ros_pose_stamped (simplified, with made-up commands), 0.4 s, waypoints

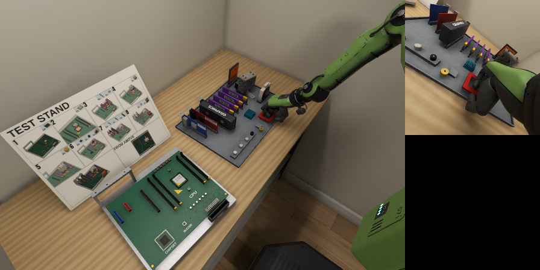R 495 -354 12, 0 0 -100, 100 1 0, 9, tips 17 30 107, 18 64 108, 6 43 74, -10 40 66. Base. Camera 292 343 730, 40 -48 -78, -77 -64 0
pose: {position: {x: 0.4952, y: -0.3537, z: 0.0115}, orientation: {x: -0.703, y: -0.711, z: -0.002, w: 0.001}}
gripper: {position: 0.0086}
thumb: {thumb_x: 0.0173, thumb_y: 0.0301, thumb_z: 0.1066}
index: {index_x: 0.0178, index_y: 0.0640, index_z: 0.1079}
middle: {middle_x: 0.0063, middle_y: 0.0433, middle_z: 0.0741}
ring: {ring_x: -0.0102, ring_y: 0.0404, ring_z: 0.0657}
base: {forward: 0.0000, left: 0.0000, turn_left: 0.000}

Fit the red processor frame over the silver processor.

pose: {position: {x: 0.4953, y: -0.3536, z: 0.0113}, orientation: {x: -0.703, y: -0.712, z: -0.007, w: 0.001}}
gripper: {position: 0.0000}
thumb: {thumb_x: 0.0173, thumb_y: 0.0345, thumb_z: 0.1066}
index: {index_x: 0.0190, index_y: 0.0555, index_z: 0.1081}
middle: {middle_x: 0.0062, middle_y: 0.0433, middle_z: 0.0742}
ring: {ring_x: -0.0102, ring_y: 0.0408, ring_z: 0.0652}
